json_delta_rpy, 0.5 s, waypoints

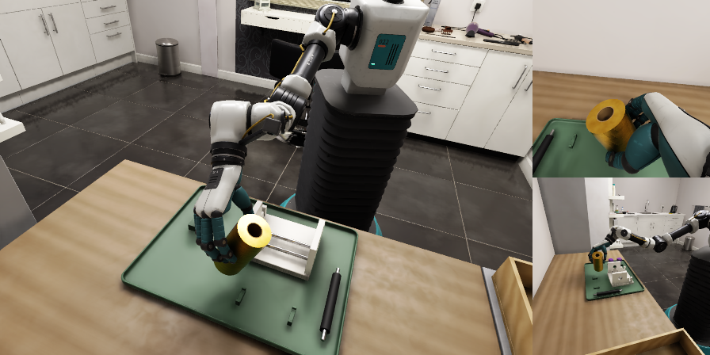R 729 -432 122, 36 40 -85, 80 -59 6, 53, tips 14 12 124, 20 79 125, 3 81 125, -13 78 122, -28 75 109. Base. Camera 1081 -430 538, -79 7 -61, 3 100 7

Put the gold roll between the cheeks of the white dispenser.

{"arm": {"position": {"x": -4.1, "y": 30.9, "z": 10.7}, "rotation": {"roll": -28.4, "pitch": 18.0, "yaw": 0.8}, "grip": 0.40, "thumb": {"thumb_x": 2.9, "thumb_y": 34.2, "thumb_z": -8.0}, "index": {"index_x": -0.2, "index_y": -19.3, "index_z": -3.7}, "middle": {"middle_x": 0.6, "middle_y": -11.1, "middle_z": -2.3}, "ring": {"ring_x": 0.5, "ring_y": -4.2, "ring_z": -0.7}, "little": {"little_x": 0.1, "little_y": -0.2, "little_z": 0.0}}, "base": {"forward": -0.1, "left": 0.0, "turn_left": 0.0}}
